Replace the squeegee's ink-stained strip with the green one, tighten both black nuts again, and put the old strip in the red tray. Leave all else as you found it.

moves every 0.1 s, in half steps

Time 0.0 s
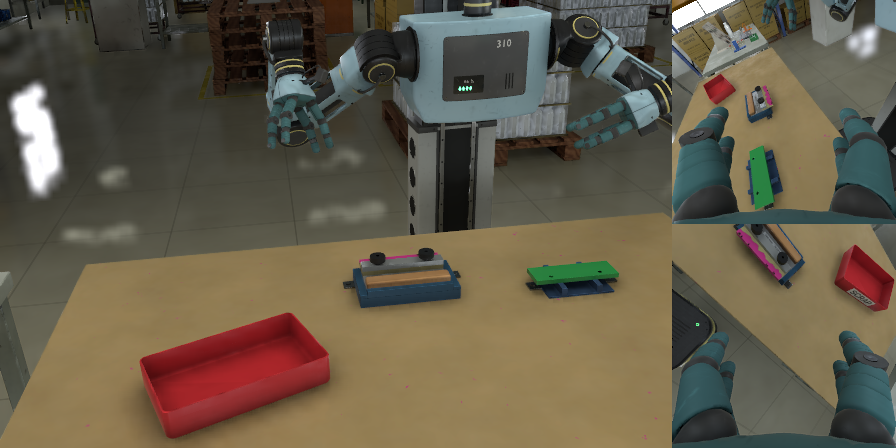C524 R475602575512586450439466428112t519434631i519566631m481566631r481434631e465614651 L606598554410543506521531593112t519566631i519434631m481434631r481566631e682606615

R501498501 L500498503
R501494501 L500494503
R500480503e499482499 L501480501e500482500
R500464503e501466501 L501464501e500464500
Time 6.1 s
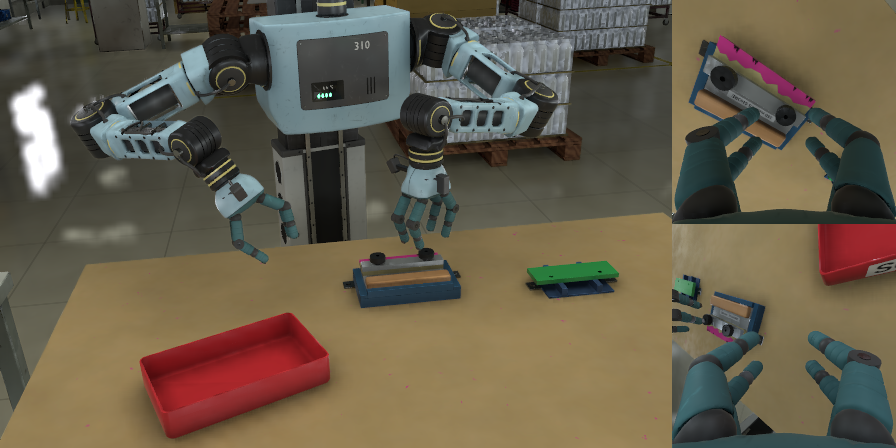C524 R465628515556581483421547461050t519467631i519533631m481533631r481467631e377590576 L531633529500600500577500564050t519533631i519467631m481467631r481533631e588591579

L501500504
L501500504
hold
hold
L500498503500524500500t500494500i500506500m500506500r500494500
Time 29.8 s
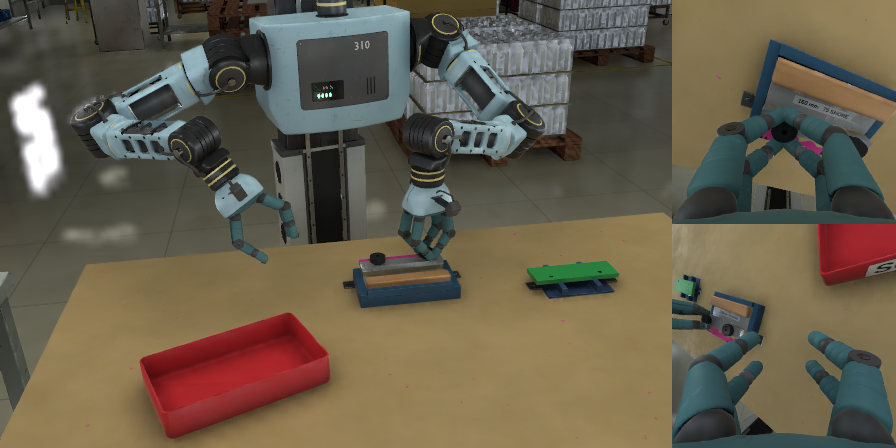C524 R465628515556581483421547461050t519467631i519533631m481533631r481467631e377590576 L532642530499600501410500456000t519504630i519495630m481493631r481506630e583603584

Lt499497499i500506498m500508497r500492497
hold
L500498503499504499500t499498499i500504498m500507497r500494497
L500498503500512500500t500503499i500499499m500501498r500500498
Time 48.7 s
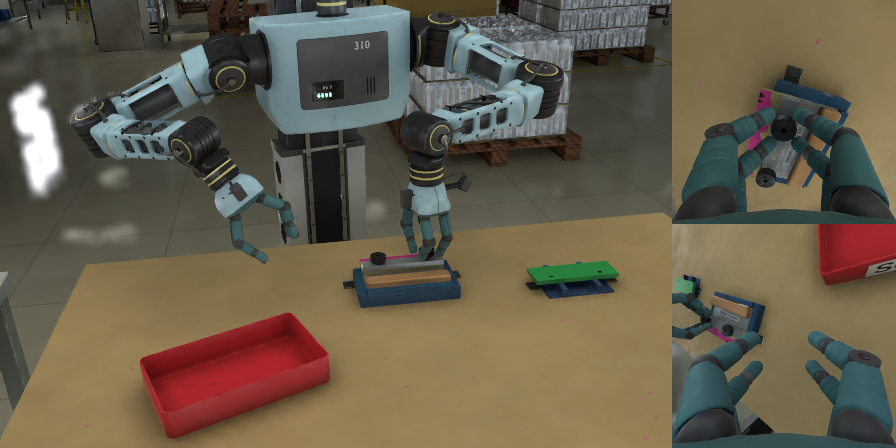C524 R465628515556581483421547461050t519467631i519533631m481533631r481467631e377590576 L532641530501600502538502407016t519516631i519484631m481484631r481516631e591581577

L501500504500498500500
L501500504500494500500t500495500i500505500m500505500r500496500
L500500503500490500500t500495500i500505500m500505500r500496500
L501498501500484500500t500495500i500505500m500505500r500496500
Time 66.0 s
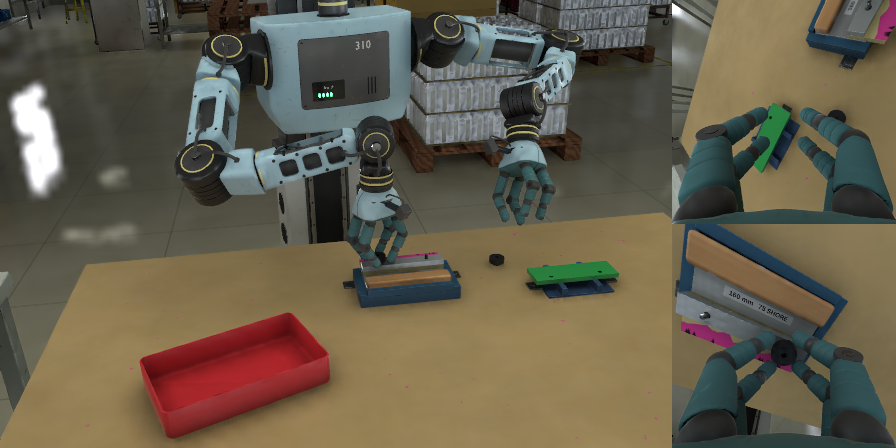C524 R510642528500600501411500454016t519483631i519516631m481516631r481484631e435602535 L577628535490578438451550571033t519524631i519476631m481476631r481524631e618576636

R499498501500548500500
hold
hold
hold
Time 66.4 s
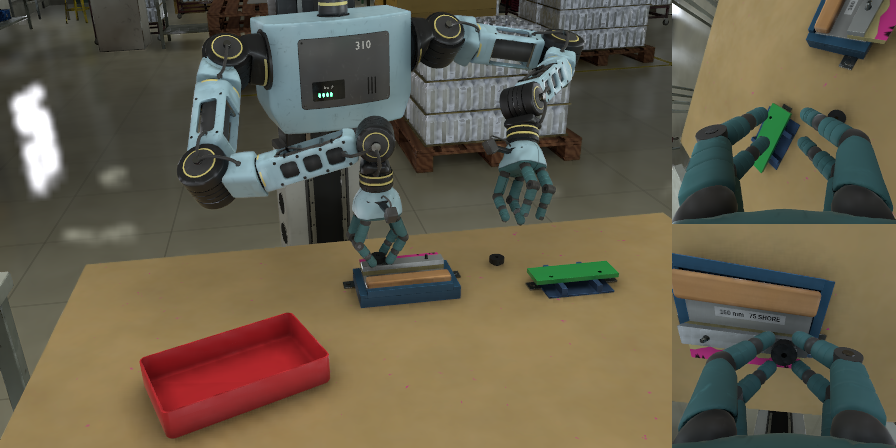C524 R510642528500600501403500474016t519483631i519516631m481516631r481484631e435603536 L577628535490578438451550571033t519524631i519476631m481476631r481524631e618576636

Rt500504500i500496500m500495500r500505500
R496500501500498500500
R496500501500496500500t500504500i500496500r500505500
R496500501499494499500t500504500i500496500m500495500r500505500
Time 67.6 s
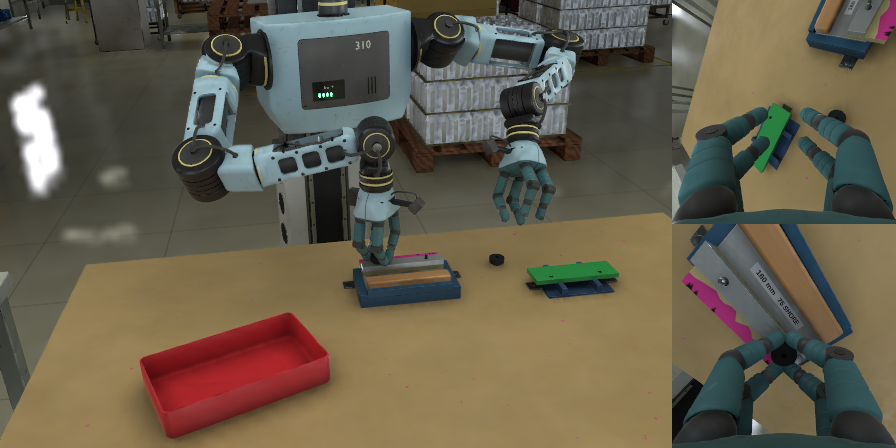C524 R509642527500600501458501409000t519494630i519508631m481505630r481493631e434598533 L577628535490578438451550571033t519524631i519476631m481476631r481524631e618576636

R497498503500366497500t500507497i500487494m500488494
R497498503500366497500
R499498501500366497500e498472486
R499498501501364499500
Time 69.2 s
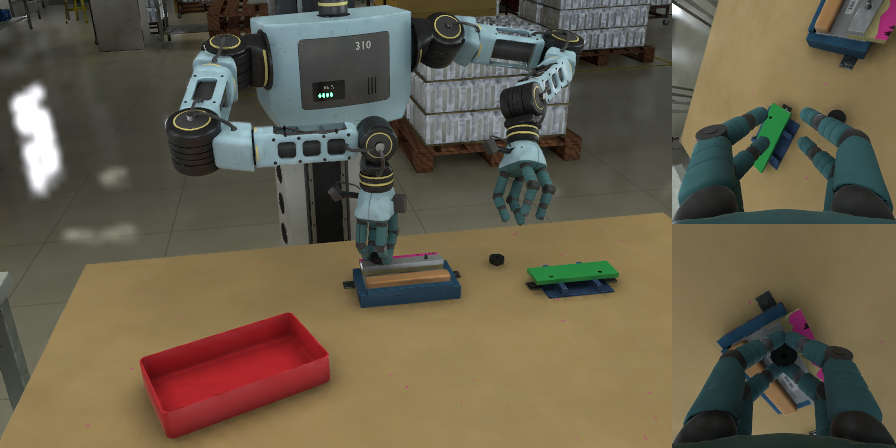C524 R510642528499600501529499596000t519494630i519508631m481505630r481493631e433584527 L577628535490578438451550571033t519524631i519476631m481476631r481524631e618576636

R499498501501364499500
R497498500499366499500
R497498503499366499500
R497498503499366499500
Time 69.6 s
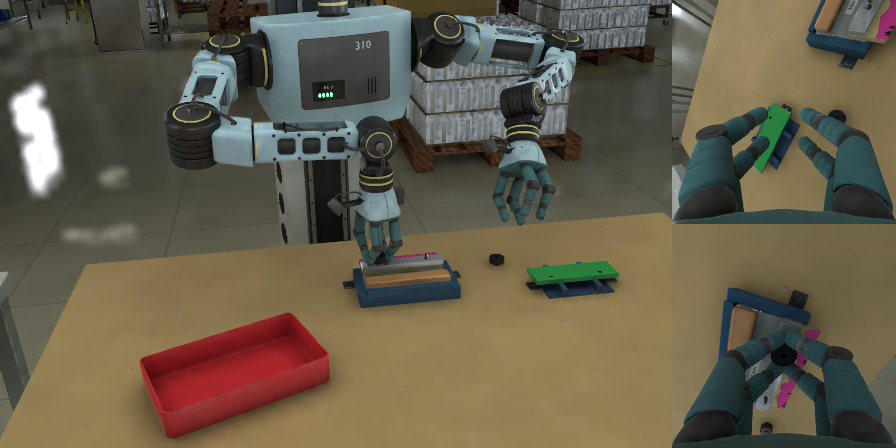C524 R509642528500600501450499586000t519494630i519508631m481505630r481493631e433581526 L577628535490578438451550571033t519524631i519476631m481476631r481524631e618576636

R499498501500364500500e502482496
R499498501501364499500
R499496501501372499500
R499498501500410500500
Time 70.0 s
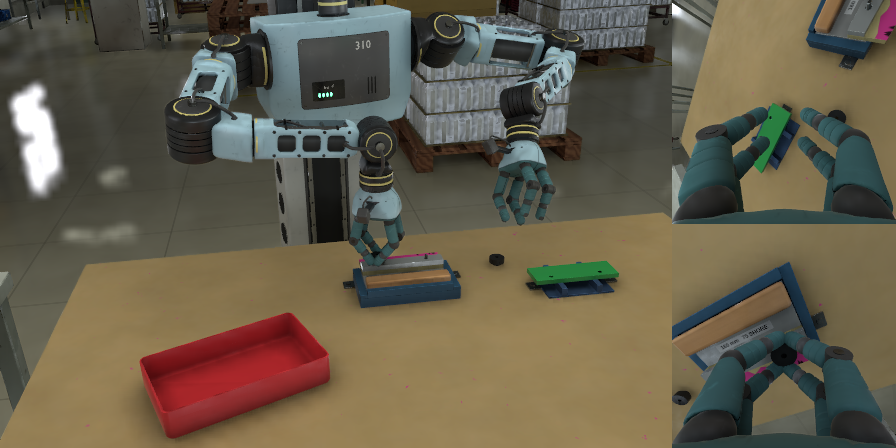C524 R509642528500600501403499525000t519494630i519508631m481505630r481493631e434578525 L577628535490578438451550571033t519524631i519476631m481476631r481524631e618576636

R499498501499454499500
hold
Rt499504498i500491496m500492496r500510496
hold
R499498501500502500500r500509496
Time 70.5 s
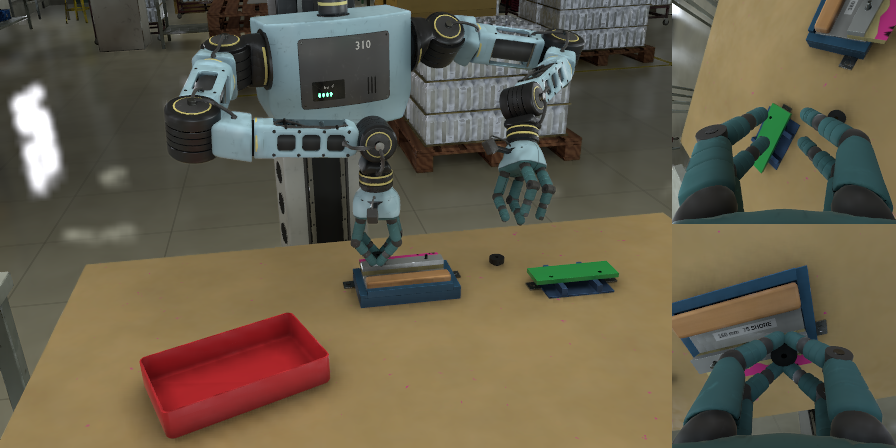C524 R509642528500600501401500513000t519494630i519508631m481505630r481493631e433578525 L577628535490578438451550571033t519524631i519476631m481476631r481524631e618576636

R499498501500508500500t499501499i500495498m500497498r500505497
R499498501500522500500t500495500i500503499m500505500r500497499
R499498501500560500500t500491501i500507501m500510501r500492500
R499498501500598500500t500491501i500508501m500510501r500491501e500502500
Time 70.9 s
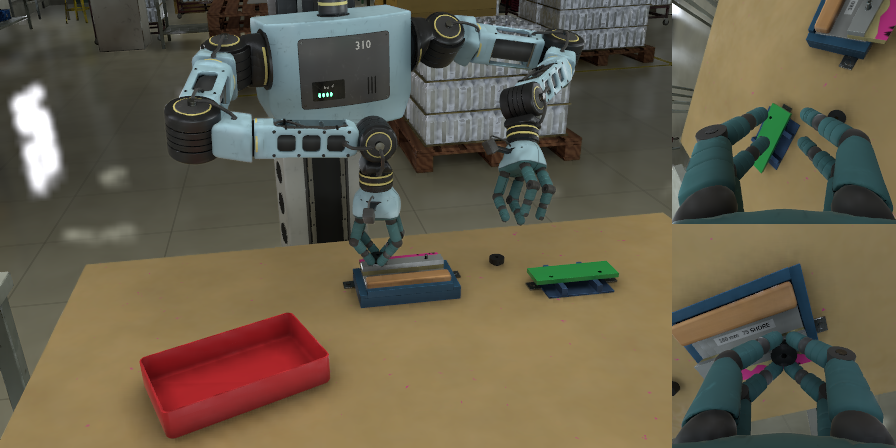C524 R510642528500600501404500527005t519490630i519511630m481509630r481491630e433579525 L577628535490578438451550571033t519524631i519476631m481476631r481524631e618576636

R497498503500624500500t499493501i500507501m500510501r500491501
R497500503500634500500t500497500i500504500m500504500r500496500
R497500503500638500500t499500500i500501500m500501500r500499500
R497500500500638500500t500501500m500499500
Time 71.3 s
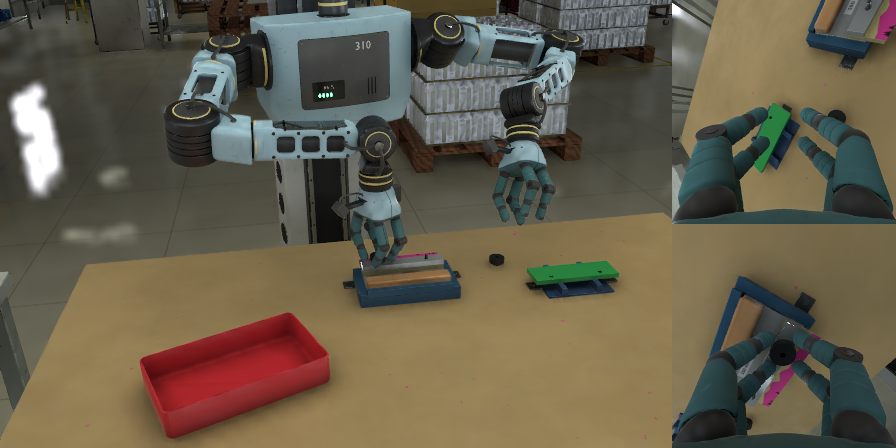C524 R510642528500600501450500587017t519483631i519517631m481517631r481483631e433580526 L577628535490578438451550571033t519524631i519476631m481476631r481524631e618576636

R497498500499638501500
R499498501501636501500
R499498501501636501500e503512503
R499500501500638500500
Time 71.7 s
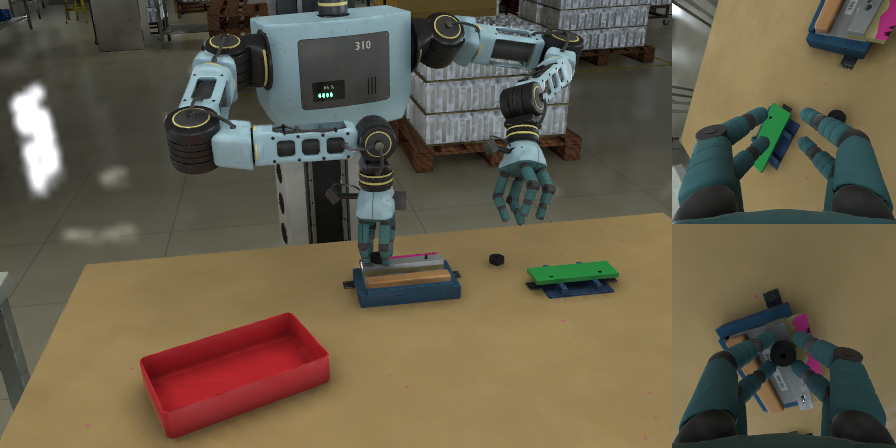C524 R509642528500600501531499595016t518484631i519517631m481516631r481483631e433583527 L577628535490578438451550571033t519524631i519476631m481476631r481524631e618576636

R499500501499638501500
R497500503500638500500
R499500501500636500500
R497500500500636500500
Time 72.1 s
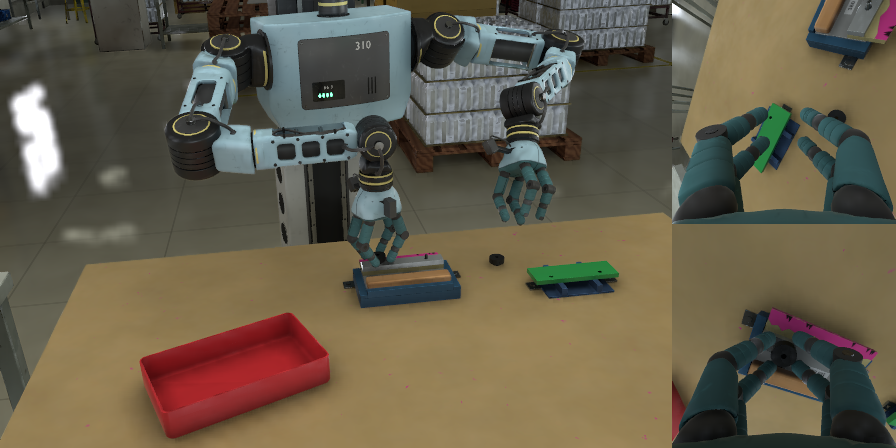C524 R509642528500600501592500540016t518484631i519517631m481516631r481483631e433586528 L577628535490578438451550571033t519524631i519476631m481476631r481524631e618576636

R499498501500638500500e503516506
R499498501499638501500
R499500501499638501500
R499500501500636500500
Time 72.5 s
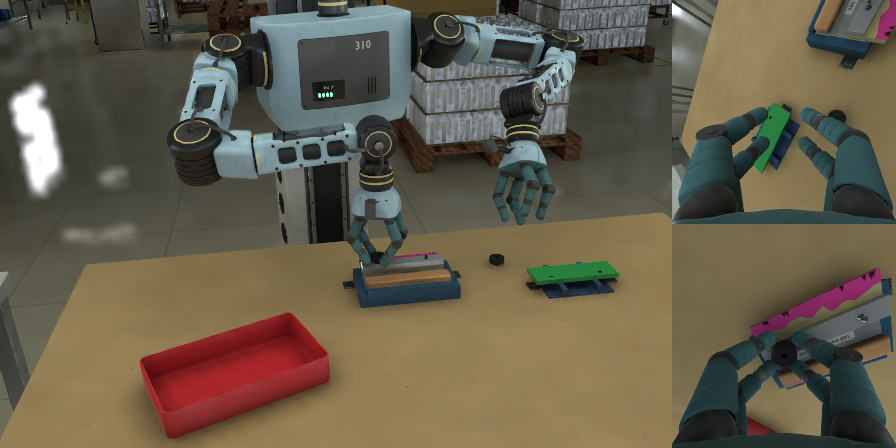C524 R510642528499600501591501459016t518484631i519517631m481516631r481483631e433590529 L577628535490578438451550571033t519524631i519476631m481476631r481524631e618576636

R497500500500638500500
R497498503500638500500e500520508
R497500503499638501500
R499500501499636501500
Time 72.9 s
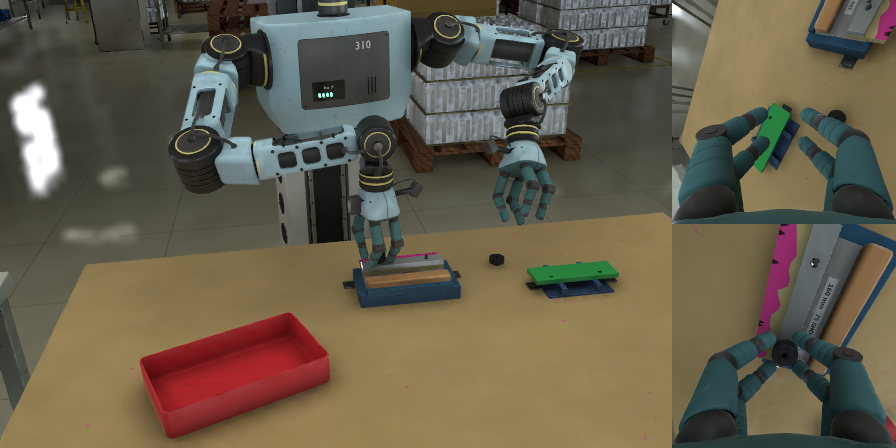C524 R509642528499600501531501405016t518484631i519517631m481516631r481483631e433594530 L577628535490578438451550571033t519524631i519476631m481476631r481524631e618576636

R499500501499636501500
R499498501497636500500
R497500503499638499500e504524513
R499500501500638500500
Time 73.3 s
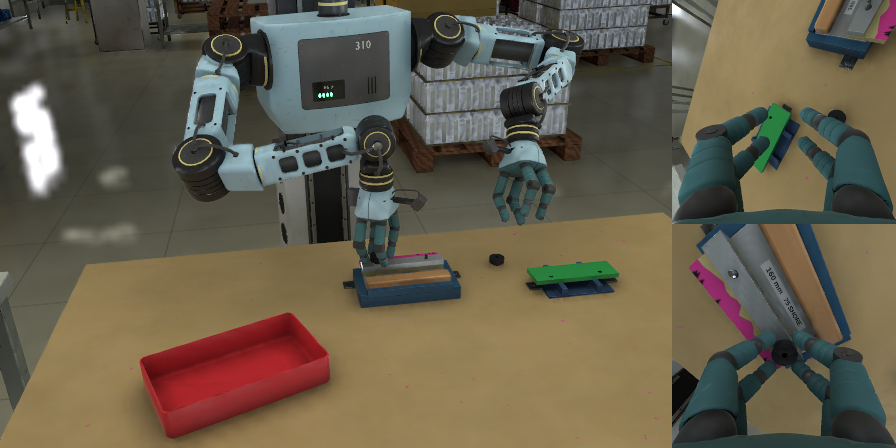C524 R510642528500600501450501413016t518484631i519517631m481516631r481483631e434599533 L577628535490578438451550571033t519524631i519476631m481476631r481524631e618576636

R497500500500638500500
R499500501499630501500
R497500503499590501500
R497498503500546500500
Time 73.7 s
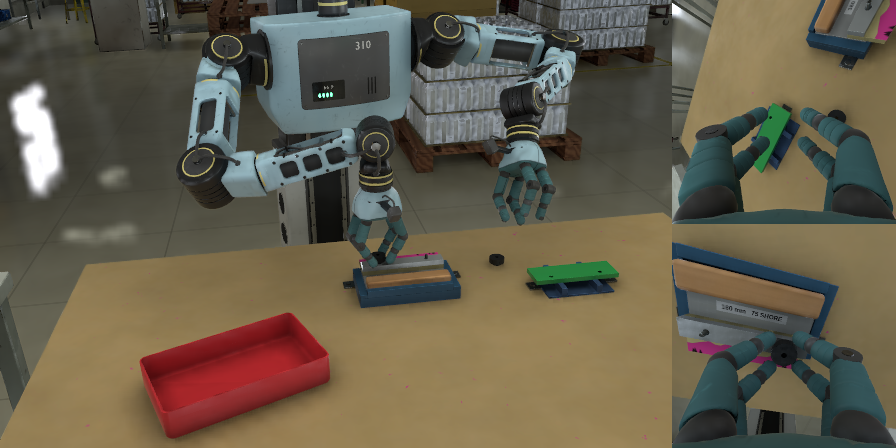C524 R509642528500600501404500472016t518484631i519517631m481516631r481483631e435603536 L577628535490578438451550571033t519524631i519476631m481476631r481524631e618576636

hold
hold
R499500501
Rt500505500i500494500m500495500r500505500
hold
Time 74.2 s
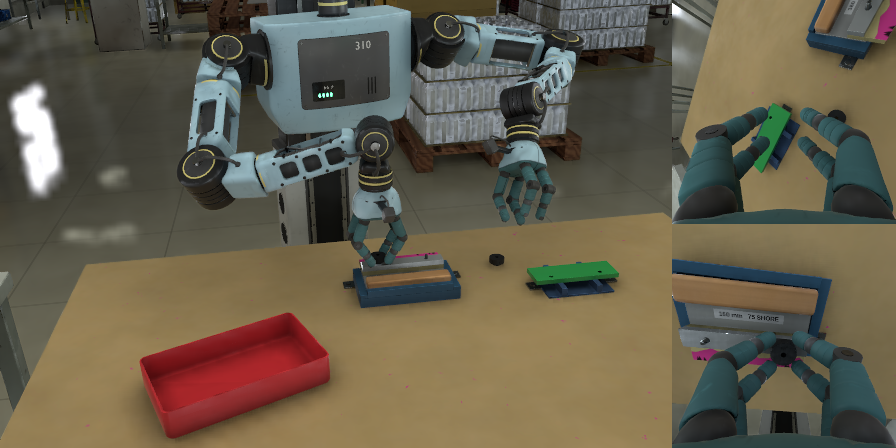C524 R509642528500600501403500478014t518485631i519516631m481515631r481484631e435604536 L577628535490578438451550571033t519524631i519476631m481476631r481524631e618576636

R499500501500496500500t500505500i500494500m500495500r500505500
R499500501500494500500t500506500i500494500m500494500r500505500
R499500501500490500500t500506500i500494500m500495500r500505500
R499500501500484500500t500506500i500499500m500494500r500505500
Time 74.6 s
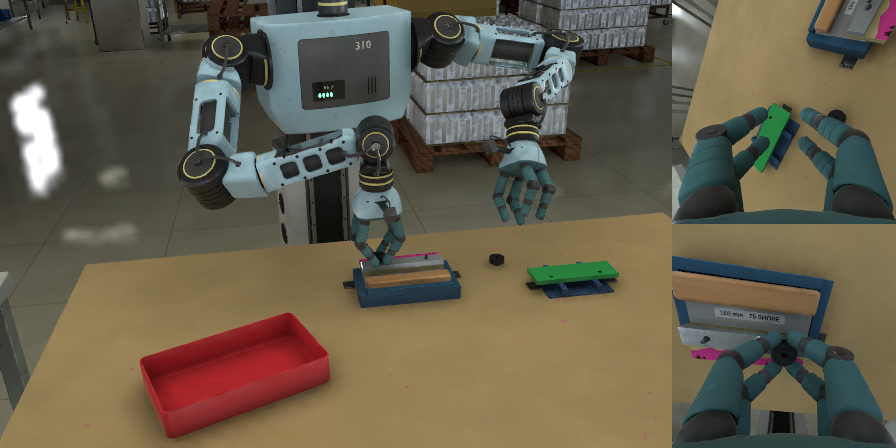C524 R510642528500600501403500475004t519490632i519510632m481509631r481490631e435604536 L577628535490578438451550571033t519524631i519476631m481476631r481524631e618576636

R497500503500470500500t500506499i500500499r500506500
R496500501499436499500t500505497i500492496m500495497r500505497e494480487
R496500501499402499500t500507496i500486494m500490495r500509495
R497498500499376499500t500507496i500484494m500489494r500510494
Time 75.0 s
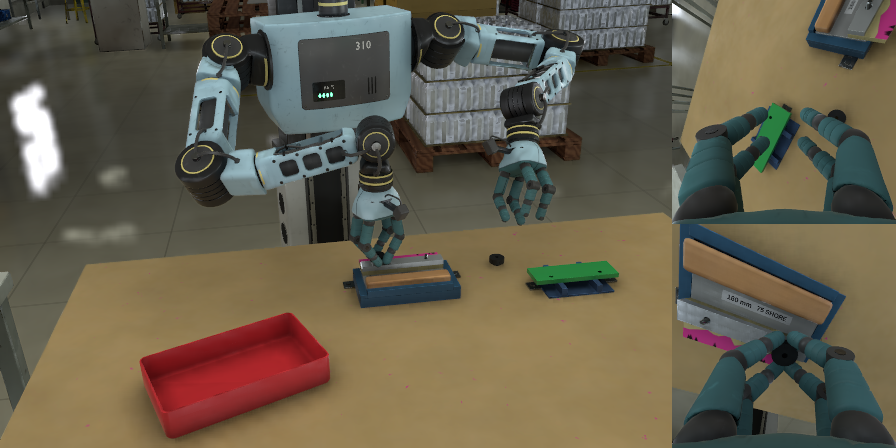C524 R509642528500600500417500444000t519493631i519510631m481506631r481493631e434601534 L577628535490578438451550571033t519524631i519476631m481476631r481524631e618577636

R497498500501368499500t500509496i500484493m500488494r500512494
R499498501501364499500i500484493m500488494r500513494
R499498501500364497500
R499496501500364497500e495470486
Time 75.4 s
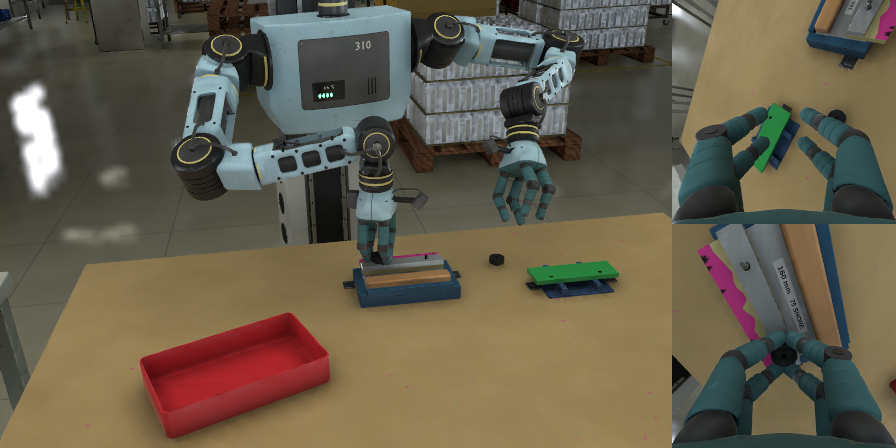C524 R509642528500600501484501401000t519495631i519508631m481505630r481493631e434597532 L577628535490578438451550571033t519524631i519476631m481476631r481524631e618577636

R499496501500364497500
R499498501500364500500
R499498501500364500500
R499498501500364500500
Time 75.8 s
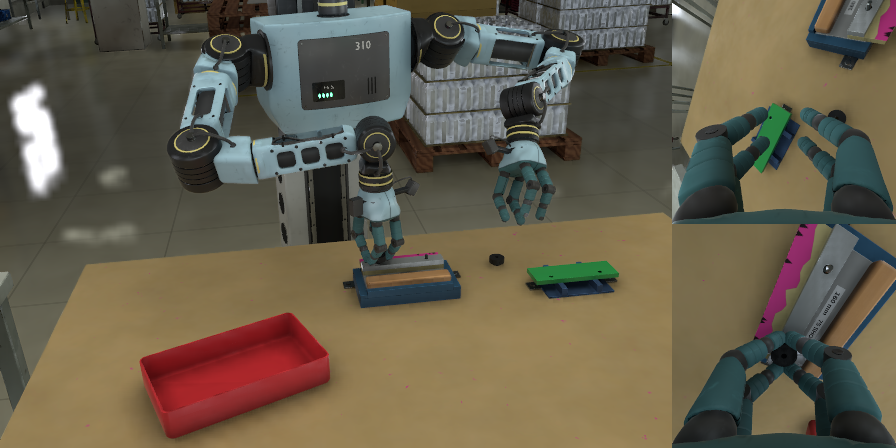C524 R510642528500600501562501421000t519495631i519508631m481505630r481493631e433592530 L577628535490578438451550571033t519524631i519476631m481476631r481524631e618576636

R499498501500364497500
R496496501500364497500e498474491
R496496501501366499500
R499498501500366500500
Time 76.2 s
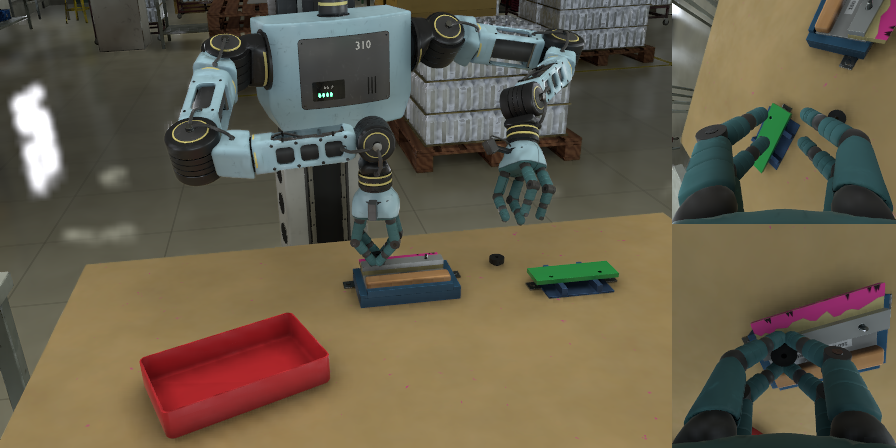C524 R509642528501600501600500492000t519495631i519508631m481505630r481493631e432588528 L577628535490578438451550571033t519524631i519476631m481476631r481524631e618576636

R499498501500364500500
R499496501500364497500
R499498501500364497500
R499498501499364499500
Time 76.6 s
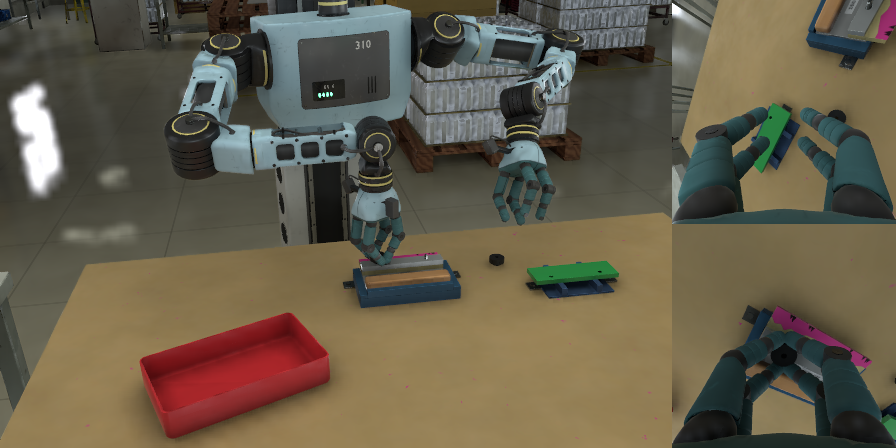C524 R509642528500600502574499568000t519495630i519508631m481505630r481493631e433585527 L577628535490578438451550571033t519524631i519476631m481476631r481524631e618576636

R499498501499364499500e505478493
R497496503500364500500
R499496501500364500500
R499496501500364500500
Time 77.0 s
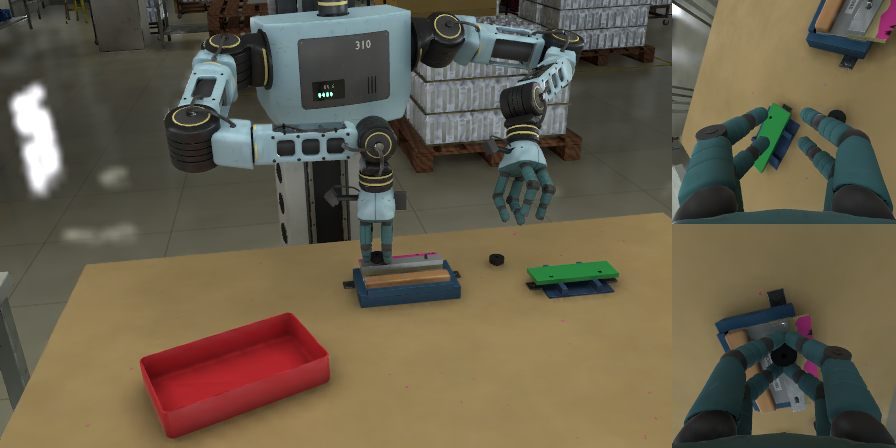C524 R509642528500600501500499600000t519495631i519508631m481505630r481493631e433582526 L577628535490578438451550571033t519524631i519476631m481476631r481524631e618576636

R499498501500364497500
R497498503500364497500
R499498501499364499500
R499498501499364499500e503478494
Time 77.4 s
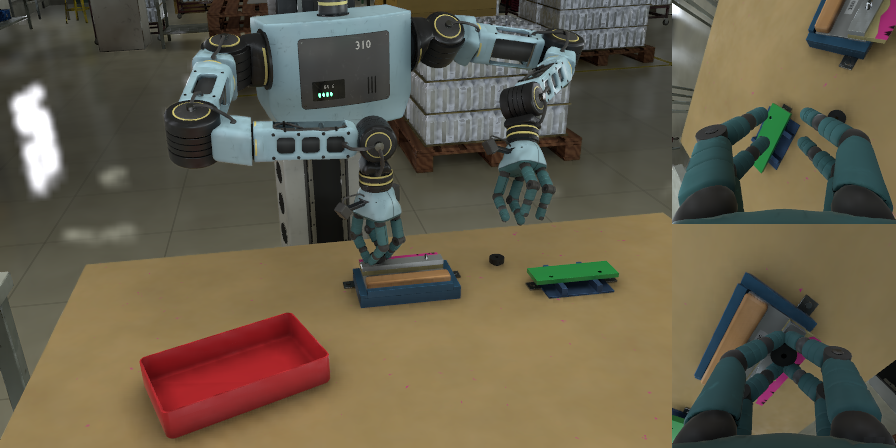C524 R509642528500600501426499568000t519495630i519508631m481505630r481493631e433580526 L577628535490578438451550571033t519524631i519476631m481476631r481524631e618576636

R499498501499372499500
R499496501500410500500
R499496501500454500500
hold
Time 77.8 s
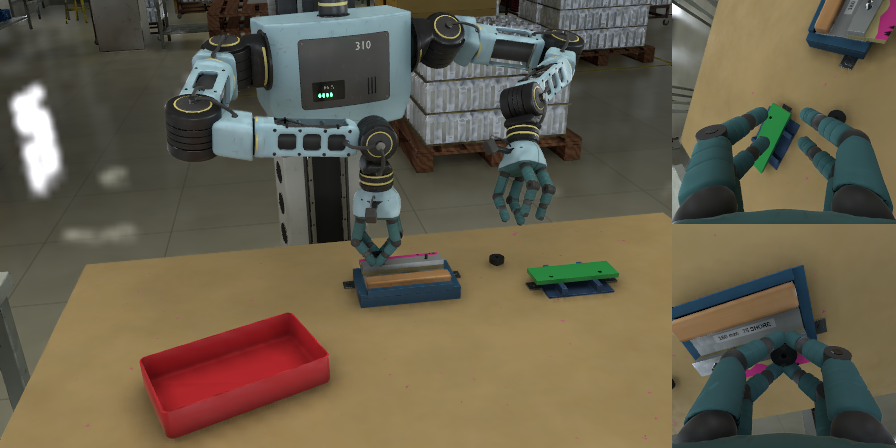C524 R509642528499600501401499515000t519495630i519508631m481505630r481493631e434577525 L577628535490578438451550571033t519524631i519476631m481476631r481524631e618576636

Rt499505498i500489496m500492497r500508497
hold
Ri500489495r500509496
Rm500492496
R497498503500504500500t499504498i500490496m500494497r500508497
R497498503500512500500t499499499i500498497m500500498r500501498
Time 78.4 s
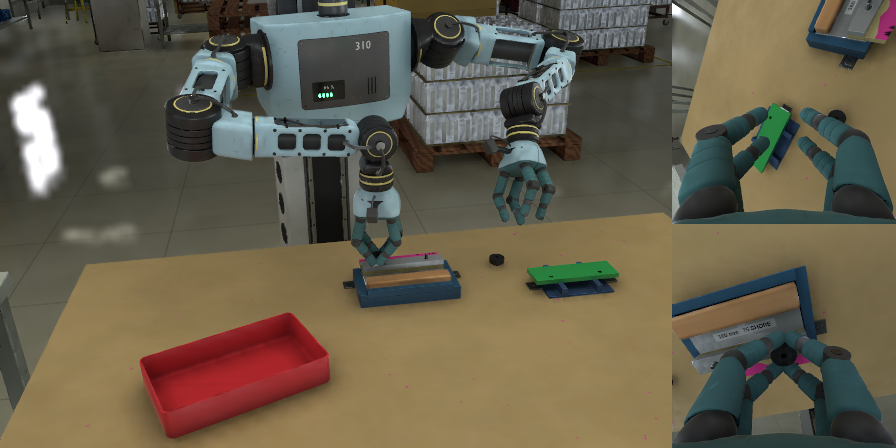C524 R509642528499600501401499514000t519494631i519508632m481505631r481493631e434577525 L577628535490578438451550571033t519524631i519476631m481476631r481524631e618576636

R499498501500538500500t499492500i500505499m500508500r500494500
R499498501500580500500t500491500i500508499m500510500r500492500
R499498501499614499500t500491500i500508500m500511501r500491500
R499498501497632500500m500506500
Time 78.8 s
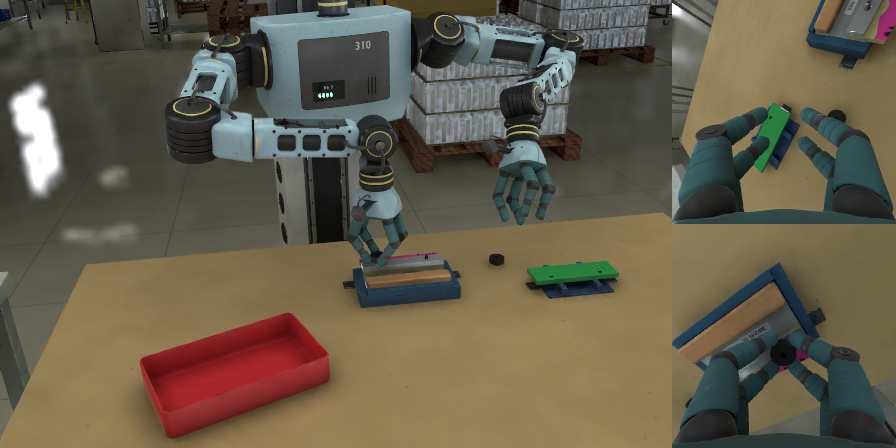C524 R510641528500600501414499552013t519485631i519514631m481514631r481486631e433579525 L577628535490578438451550571033t519524631i519476631m481476631r481524631e618576636

R497500503499636501500t500498500i500502500m500502500r500497500
R499500501499636501500t500501500r500500501
R499500501500636500500r500501500e503512503
R499500501500636500500r500501500
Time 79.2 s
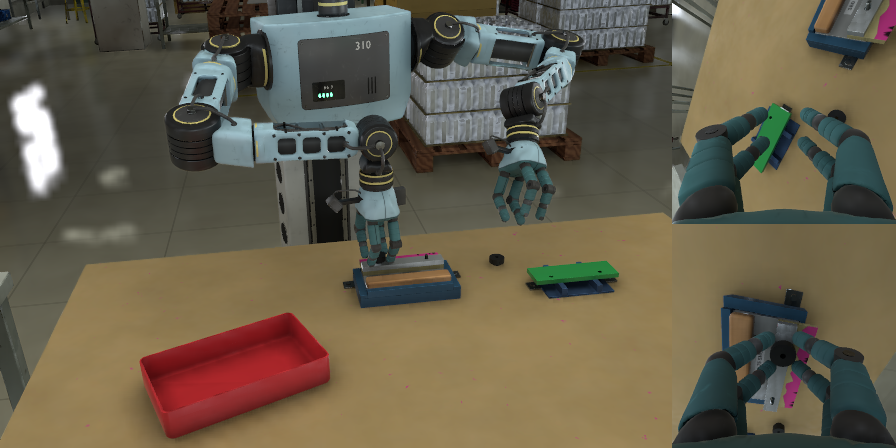C524 R509642528499600500480500598017t519484631i519517631m481516631r481483631e433582526 L577628535490578438451550571033t519524631i519476631m481476631r481524631e618576636

R499498501500638500500
R499500501499638501500
R497498500499638501500
R499500501499636501500e501514504
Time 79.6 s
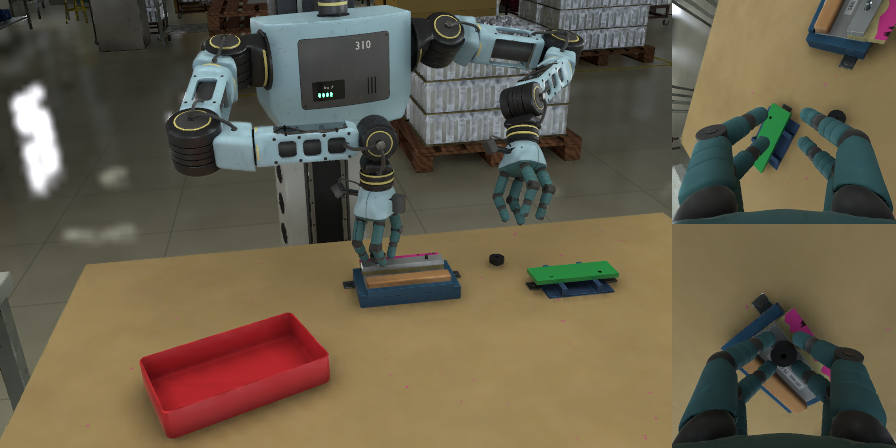C524 R510642528499600500560500580016t519484631i519517631m481516631r481484631e434585527 L577628535490578438451550571033t519524631i519476631m481476631r481524631e618576636

R497500500500636500500
R499500501500636500500
R497500503500638500500
R497498503499638501500
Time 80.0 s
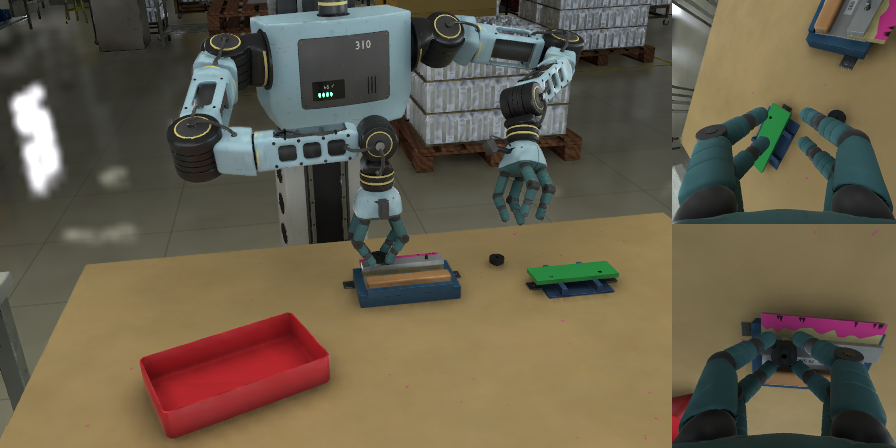C524 R510642528499600501599501510016t519484631i519517631m481516631r481484631e434588528 L577628535490578438451550571033t519524631i519476631m481476631r481524631e618576636

R497498500499638501500e500516506
R499500501499636501500
R499500501499636501500
R499500501499636501500
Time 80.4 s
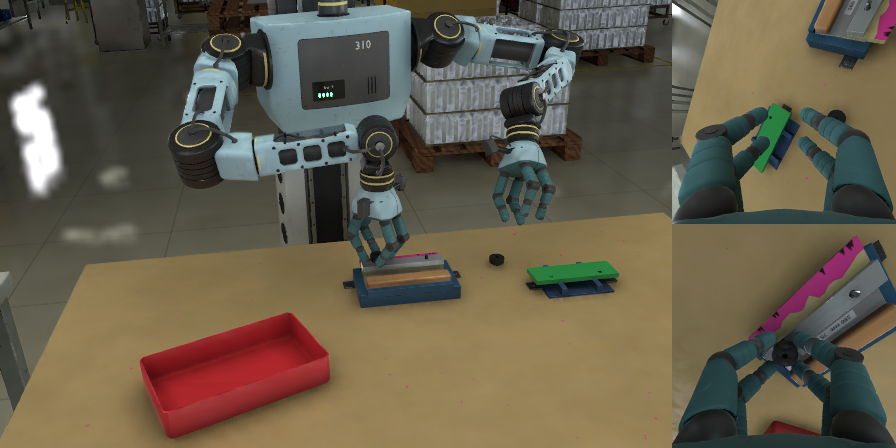C524 R509642528499600501574502433016t519484631i519517631m481516631r481484631e434591529 L577628535490578438451550571033t519524631i519476631m481476631r481524631e618576636

R499498501497638500500
R499498501497638500500
R499498501497638500500e501520510
R497500503499636501500
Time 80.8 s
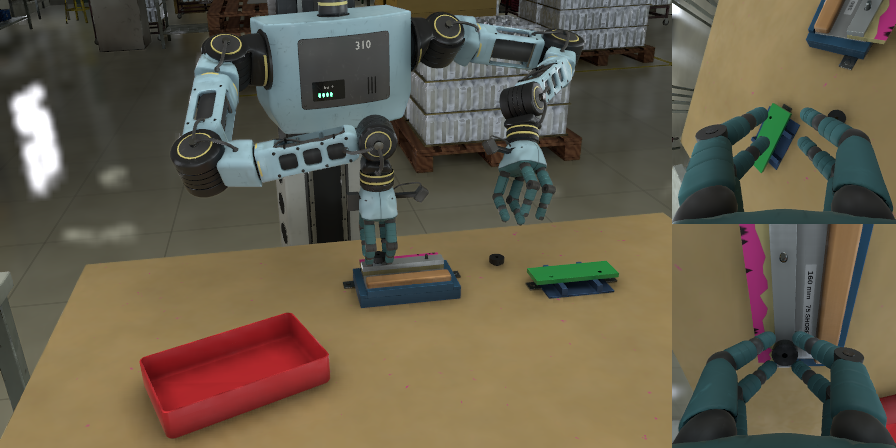C524 R510641528499600501500501400016t519484631i519517631m481516631r481484631e434596531 L577628535490578438451550571033t519524631i519476631m481476631r481524631e618576636

R497500503500636500500
R497500500499636501500
R497500500499636501500
R499500501499638501500e508526515
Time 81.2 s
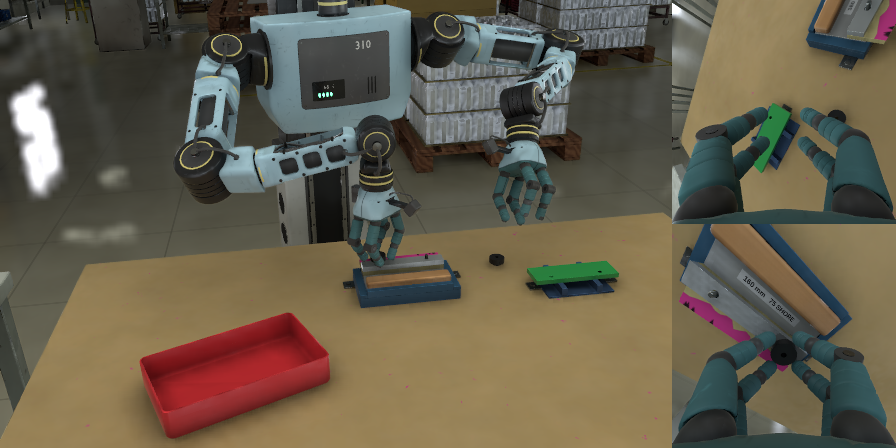C524 R509642527499600501426501433016t519484631i519517631m481516631r481484631e435600534 L577628535490578438451550571033t519524631i519476631m481476631r481524631e618576636

R497500503499612501500
R499500501497568500500
hold
R499498501
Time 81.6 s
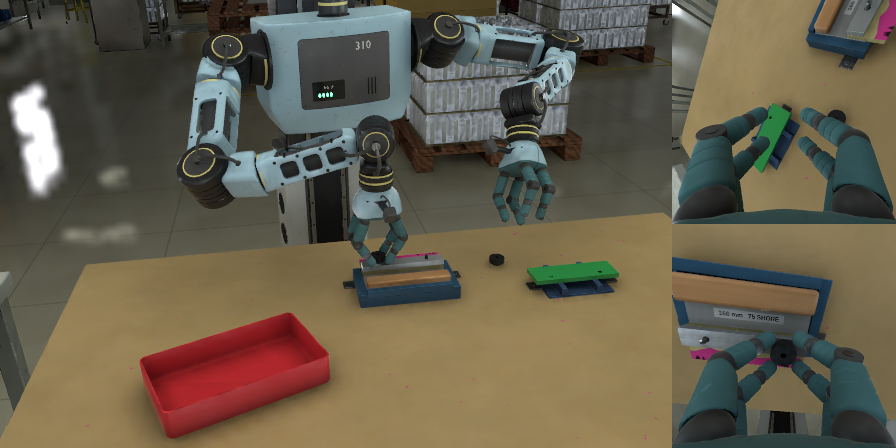C524 R509642528500600501403500477016t519484631i519517631m481516631r481484631e435603536 L577628535490578438451550571033t519524631i519476631m481476631r481524631e618576636

R499498501500500500500
hold
Rt500504500i500496500m500496500r500505500
R499498501500498500500
R497498503500496500500t500504500i500496500m500496500r500505500
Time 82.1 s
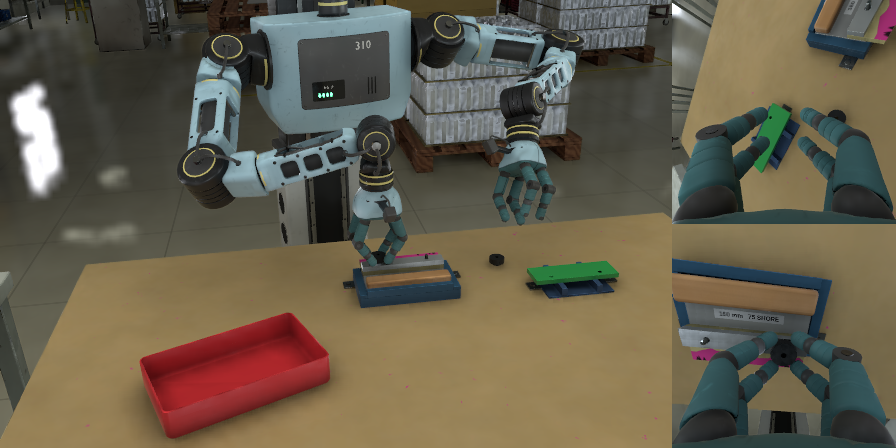C524 R510642528499600501403500477011t519487631i519514631m481514631r481487631e435603536 L577628535490578438451550571033t519524631i519476631m481476631r481524631e618576636

R497498503500492500500t500504500i500496500m500496500r500505500
R499500501500486500500t500504500i500496500m500496500r500505500
R499500501500480500500t500505500i500496500m500496500r500505500
R497500500501456499500t500505500i500501500m500496500r500505500
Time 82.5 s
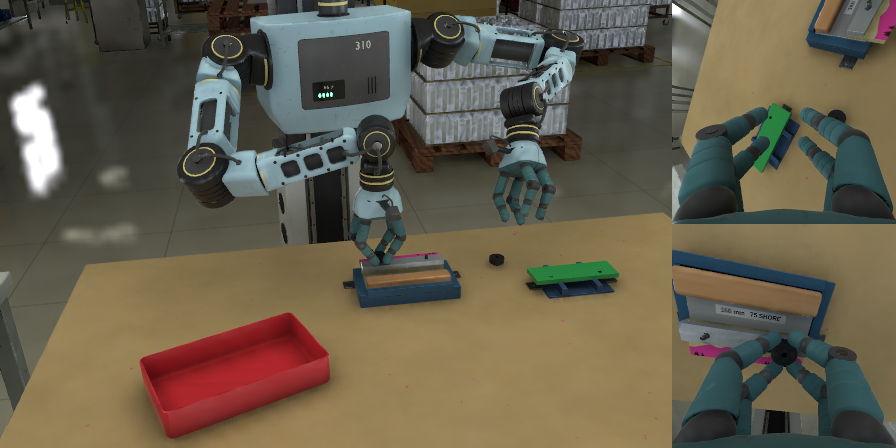C524 R510642528499600501405500470005t519490631i519511631m481510631r481491631e436603535 L577628535490578438451550571033t519524631i519476631m481476631r481524631e618576636

R496500501501418499500t500505500m500496500
R496500501501386499500i500500499m500495500
R499498501500370500500t499503498i500494498m500497498r500505497e492470483
R497500500499366499500t499506497i500487496m500491496r500511495
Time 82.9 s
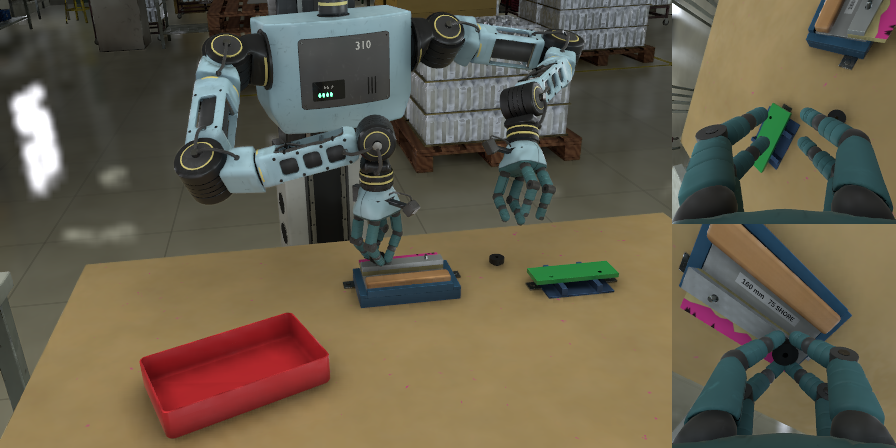C524 R509642528499600501438500422002t519494631i519513631m481507631r481493632e435599533 L577628535490578438451550571033t519524631i519476631m481476631r481524631e618576636

R499498501501364499500t499509496i500483494m500487494r500515493
R499498501501364499500m500487494
R499498501501364499500
R499498501501364499500e496472487
